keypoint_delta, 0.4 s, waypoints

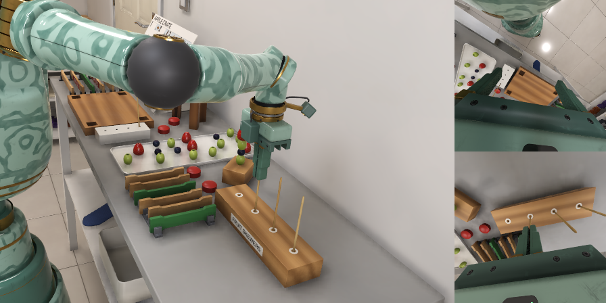R 100 412 772, 1 100 0, 47 -1 -88, 3. L -457 266 1142, 0 100 0, -74 0 67, 110. Base. Camera 548, 4 43 90, 100 -8 0

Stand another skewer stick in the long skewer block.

R501512500501500497497500505 L500500500 B500500500
